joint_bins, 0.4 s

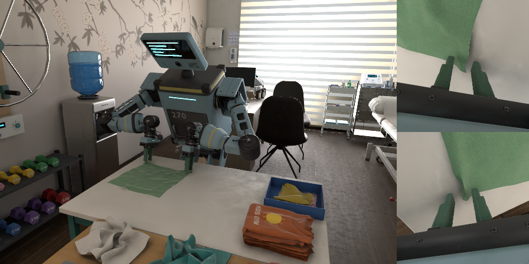R joints 75 39 -83 142 42 -102 6, 308 -133 826, 23 1 -97, 97 -2 23, 30. L joints 77 38 -86 141 43 -102 7, 308 126 824, 23 0 -97, -97 -1 -23, 30. Torso joints 422. Base. Camera 1487 793 1420, -85 -44 -28, -47 88 2

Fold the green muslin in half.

133 127 143 123 166 126 125 70 136 127 139 122 168 129 126 70 128 128 128 128
